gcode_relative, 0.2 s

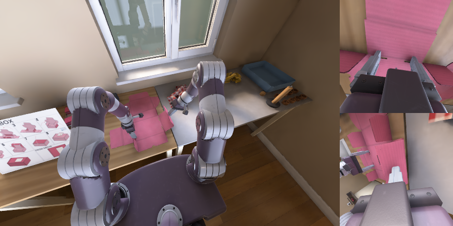R 445 -180 876, 9 58 -81, 3 -82 -58, 0. L 441 98 795, 0 0 -100, 100 2 0, 84. Base. Camera 10 -25 1516, 55 -19 -81, -33 -94 0

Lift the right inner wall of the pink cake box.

T1 G91 G1 X-0.6 Y29.7 Z11.8
T2 G91 G1 X0.0 Y0.0 Z0.0 A0.0 B0.0 C0.0 S84.1
